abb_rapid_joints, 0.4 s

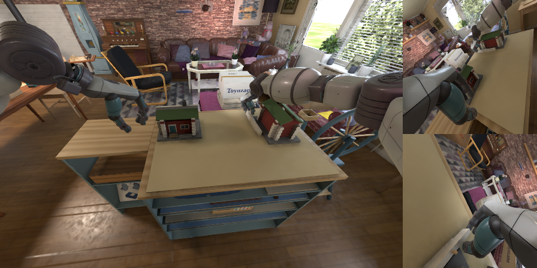R joints 118 40 -112 62 74 -46 7, 971 -418 905, 0 -41 -91, 94 31 -14, 30, tips 22 33 153, 30 83 155, 6 83 154. L joints 114 66 -73 127 84 -68 23, 601 175 1132, 0 0 -100, -76 65 0, 31, tips 21 -32 153, 30 -83 155, 6 -83 155. Torso joints 452. Base. Head -6 42. Camera 213 -9 1415, 74 -8 -67, -11 -99 0
T_ROB_R: MoveAbsJ [118.0,39.8,-111.5,61.5,74.5,-45.6,6.8], vmax, fine, tool0;
T_ROB_R: g_MoveTo 30.1;
T_ROB_R: Set_thumb [21.6,32.9,153.5];
T_ROB_R: Set_index [29.9,83.3,154.5];
T_ROB_R: Set_middle [5.9,83.4,154.2];
T_ROB_L: MoveAbsJ [113.8,65.6,-73.3,127.5,84.2,-68.0,23.5], vmax, fine, tool0;
T_ROB_L: g_MoveTo 30.5;
T_ROB_L: Set_thumb [21.0,-32.2,153.1];
T_ROB_L: Set_index [30.2,-83.2,154.9];
T_ROB_L: Set_middle [6.1,-83.1,154.8];
Set_torso [451.9];
Set_base [0.0,0.0,0.0];
Set_head [-6.1,42.1];

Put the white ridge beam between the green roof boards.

T_ROB_R: MoveAbsJ [117.8,40.3,-111.6,62.5,73.6,-45.4,7.8], vmax, fine, tool0;
T_ROB_R: g_MoveTo 29.9;
T_ROB_R: Set_thumb [21.7,32.7,153.5];
T_ROB_R: Set_index [29.9,83.0,155.0];
T_ROB_R: Set_middle [5.9,82.7,154.6];
T_ROB_L: g_MoveTo 30.7;
T_ROB_L: Set_thumb [21.2,-31.6,153.0];
T_ROB_L: Set_index [30.2,-83.3,154.9];
T_ROB_L: Set_middle [6.0,-83.0,154.7];
Set_base [0.0,-0.2,0.0];
